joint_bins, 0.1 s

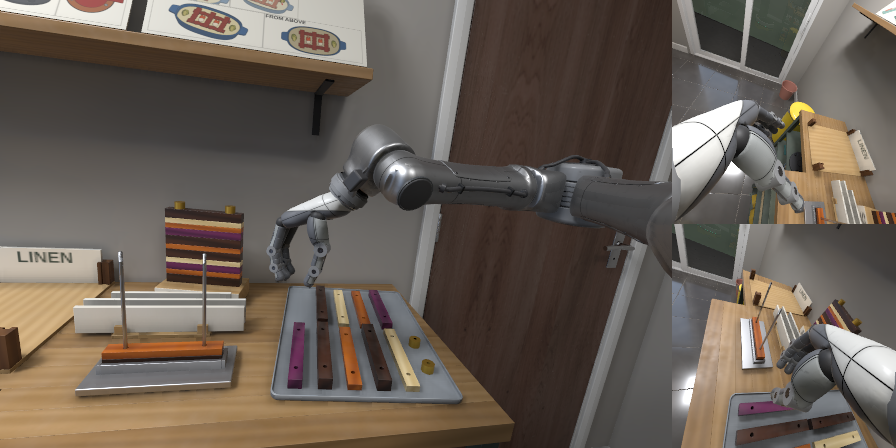R joints 56 79 -51 134 66 -61 55, 570 -230 188, -4 12 -99, 94 35 0, 31, tips 15 27 134, 25 74 135, 7 74 135, -11 75 131. L joints 92 82 -59 125 -108 88 -23, 574 228 371, 64 -49 -59, -36 -87 33, 104, tips 9 10 133, 25 -112 135, 7 -113 135, -11 -113 131. Torso joints 718. Base. Camera 195 89 386, 66 -72 -21, -72 -69 9

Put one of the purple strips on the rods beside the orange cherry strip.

123 128 125 121 135 139 104 76 128 128 128 128 128 128 128 128 128 128 128 128 128 128 128 128 128 128 128 255 128 128 128 128 128 128 128 128 128 128 128 128 128 128 128 128
